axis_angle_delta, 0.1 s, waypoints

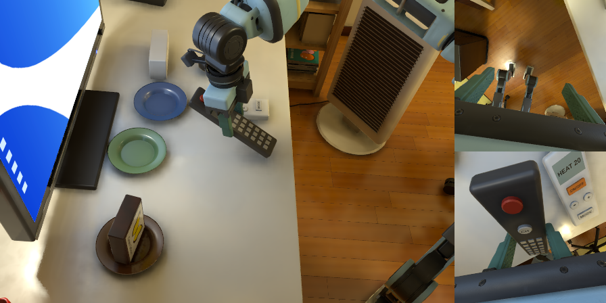R 348 -583 74, -14 15 -98, -91 -42 6, 47. L 431 -34 287, 0 0 -100, 0 -100 0, 110. Camera 812 -190 764, -46 -40 -79, -73 68 9

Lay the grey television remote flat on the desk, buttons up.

right position: 0.1 -0.2 -1.0; rotation: 0.94 0.31 0.16 9.3; gripper: 3.7
left position: 0.0 0.0 0.0
